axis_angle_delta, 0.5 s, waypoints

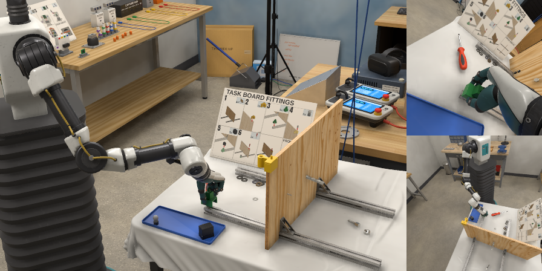R 487 -345 813, 0 1 -100, 81 58 0, 28, tips 16 26 124, 24 69 125, 6 69 125, -10 42 56, -22 41 51. Base. Camera -103 -1890 1853, 32 84 -44, 93 -37 -3

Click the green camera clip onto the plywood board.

position: 0.0 0.0 -2.7; rotation: -0.67 -0.74 -0.05 0.5; gripper: 1.3; thumb: 0.5 4.1 -1.9; index: -0.3 -2.3 -0.8; middle: -0.1 -2.1 -0.9; ring: 0.0 0.0 0.0; little: 0.0 0.0 0.0
base: 0.0 0.0 0.0
